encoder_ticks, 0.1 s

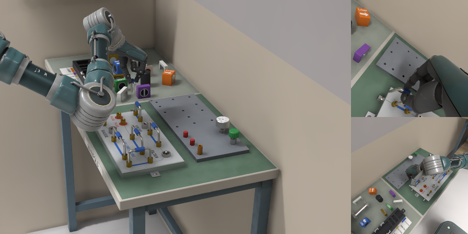R joints 57 23 -59 110 29 -100 63, 544 7 120, 0 0 -100, 100 -2 0, 0, tips 15 36 124, 17 57 125, 6 44 64, -9 40 58, -21 40 52. Torso joints 688. Base. Camera 9 -1581 840, 35 82 -45, 92 -38 2
2701,2312,1376,3304,2379,909,2770,0,15,36,124,17,57,125,6,44,64,-9,40,58,-21,40,52,688,0,0,2048

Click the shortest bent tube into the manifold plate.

2671,2364,1375,3426,2390,856,2814,0,16,49,120,19,45,120,6,44,63,-10,41,57,-21,40,52,688,0,0,2048
